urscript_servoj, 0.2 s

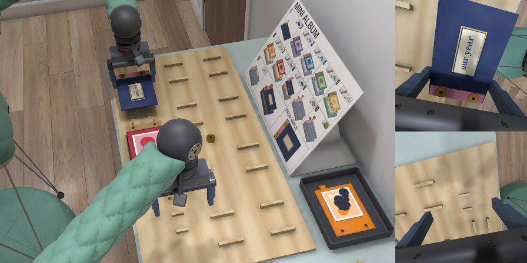R joints 98 97 -80 120 -82 105 -56, 503 -620 132, 0 0 -100, -99 17 0, 110. L joints 95 22 -87 120 -83 92 -1, 549 -94 64, 0 0 -100, -99 17 0, 105. Torso joints 455. Camera 290 -1255 1065, 25 64 -72, 92 -39 -2
servoj([1.7039, 1.6848, -1.3971, 2.0993, -1.4305, 1.8362, -0.9702]) # right
rq_move(0) # right
servoj([1.6658, 0.3812, -1.5159, 2.1027, -1.4526, 1.5972, -0.0157]) # left
rq_move(12) # left
set_torso([0.455])

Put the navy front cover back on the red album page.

servoj([1.7028, 1.6855, -1.3987, 2.0992, -1.4316, 1.8339, -0.9714]) # right
servoj([1.6949, 0.3430, -1.5027, 2.0750, -1.4192, 1.6044, -0.0026]) # left
rq_move(35) # left
set_torso([0.456])
